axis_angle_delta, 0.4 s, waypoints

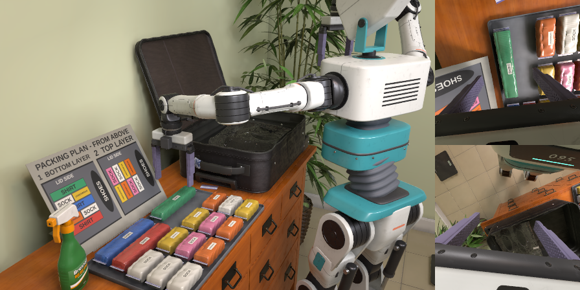R 293 -86 452, 0 0 -100, 0 100 0, 128. L 318 589 114, 0 0 -100, -85 -53 0, 116. Base. Camera -805 1087 687, 81 -48 -35, -51 -86 0

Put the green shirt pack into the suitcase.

right position: 0.0 0.0 0.0
left position: 0.1 0.0 -6.6; rotation: -0.49 -0.87 -0.09 0.4; gripper: 6.2
base: 0.0 0.0 0.0
